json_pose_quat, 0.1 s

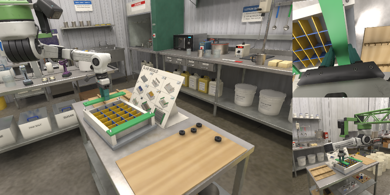R 651 66 138, -2 0 -100, -9 100 0, 43. Base. Camera 385 -888 526, 46 79 -39, 85 -53 -7
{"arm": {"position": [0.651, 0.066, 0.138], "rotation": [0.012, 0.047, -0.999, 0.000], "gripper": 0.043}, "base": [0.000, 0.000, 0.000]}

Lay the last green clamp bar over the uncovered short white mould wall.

{"arm": {"position": [0.645, 0.101, 0.138], "rotation": [0.016, 0.053, -0.998, 0.001], "gripper": 0.034}}
